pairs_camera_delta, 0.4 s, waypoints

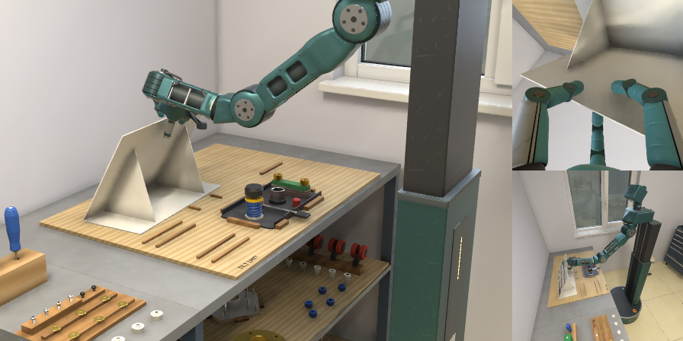R -237 -134 2201, -25 38 89, -92 18 -34, 49, tips 0 -31 152, 27 16 153, -30 18 152. Base. Camera 1629, 0 -95 -33

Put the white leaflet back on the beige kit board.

position x=+3 y=-3 z=-9 grip=+1 thumb thumb_x=+0 thumb_y=-1 thumb_z=+0 index index_x=+2 index_y=+1 index_z=+0 middle middle_x=+1 middle_y=+0 middle_z=+1 | base forward=+0 left=+0 turn_left=+0.0
